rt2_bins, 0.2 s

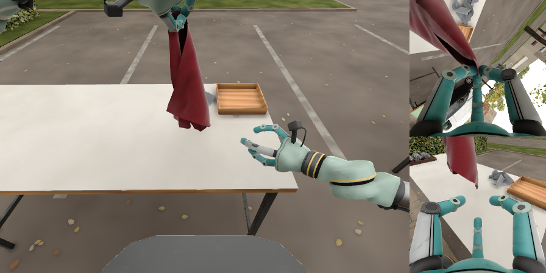R 483 -135 1001, 69 68 -25, 52 -70 -49, 52, tips 0 -34 146, 29 17 146, -29 17 146. L 582 50 1292, 77 -22 -60, 48 81 33, 0, tips 0 10 145, 7 -5 144, -4 -4 144. Base. Head 0 45. Camera 107 -1 1397, 71 0 -71, 0 -100 0

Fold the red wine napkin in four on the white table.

0 128 128 128 128 128 128 161 128 128 128 128 128 128 128 128 128 126 130 128 130 135 147 255 128 128 128 128 128 128 128 128 128 128 128 128 128 128
